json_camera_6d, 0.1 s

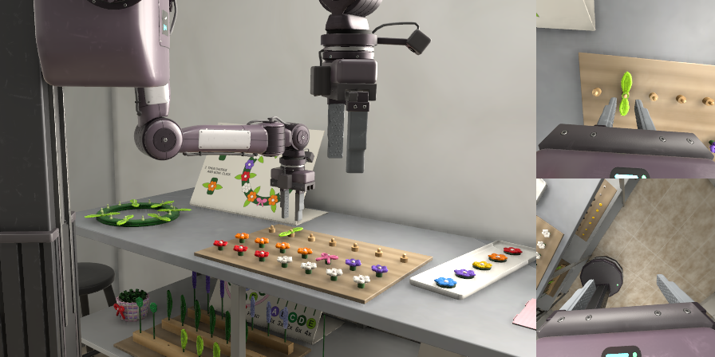R 99 -30 727, -1 98 19, 8 19 -98, 110. L 62 95 1483, -1 98 19, 79 12 -60, 32. Base. Camera 434, 1 -98 -18
{"right": {"position": [0.099, -0.030, 0.727], "rotation": [0.997, -0.002, 0.080, 0.079, 0.186, -0.979], "gripper": 0.110}, "left": {"position": [0.062, 0.095, 1.483], "rotation": [0.611, -0.142, 0.779, 0.792, 0.123, -0.598], "gripper": 0.032}, "base": [0.000, 0.000, 0.000]}

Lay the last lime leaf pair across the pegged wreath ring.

{"right": {"position": [0.099, -0.030, 0.727], "rotation": [0.997, -0.003, 0.080, 0.079, 0.185, -0.980], "gripper": 0.110}, "left": {"position": [0.062, 0.098, 1.484], "rotation": [0.611, -0.143, 0.779, 0.792, 0.123, -0.598], "gripper": 0.032}, "base": [0.000, 0.000, 0.000]}
